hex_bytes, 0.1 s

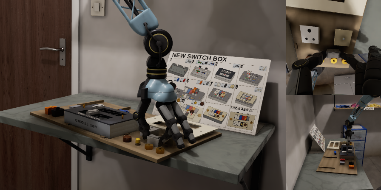R 52 327 997, 3 100 -1, 78 -3 -63, 40, tips 0 -33 175, 30 112 168, 0 30 177, -30 111 168. Camera 374, 1 20 98, 100 -4 0

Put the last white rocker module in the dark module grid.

80F7ED7B38028017C7D6C8008008008008008008008008008007E0816
